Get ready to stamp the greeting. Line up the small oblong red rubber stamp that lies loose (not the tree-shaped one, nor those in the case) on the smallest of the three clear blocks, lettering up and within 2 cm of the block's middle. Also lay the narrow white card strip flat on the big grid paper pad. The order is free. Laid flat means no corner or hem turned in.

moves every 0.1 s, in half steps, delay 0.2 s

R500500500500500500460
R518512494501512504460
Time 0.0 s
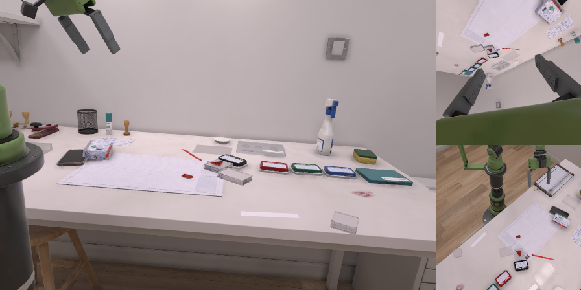C516 R429497434533582547416503554104

R545532487501532511460
R567546480502550517500
R576552478503560519460
R574552478506564518460
R569548479508564517464
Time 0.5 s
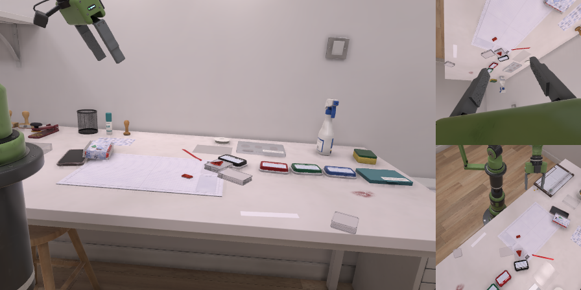C516 R438504431536584540431496572075

R567546480510564517500
R565544481512566518500
R561542480513564516500
R558540482515564514500
R558540484515564514500
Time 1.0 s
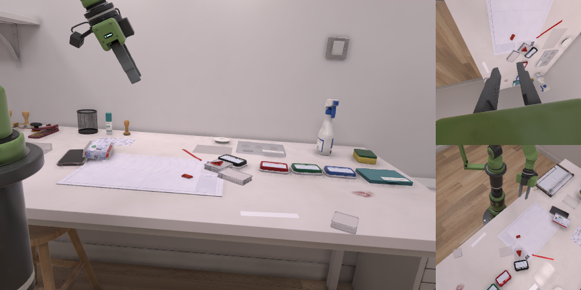C516 R455516426541588525482481597032

R558540484517564513500
R556538483517564513500
R554538483518564511500
R553538485518564511500
R553536485518564509500
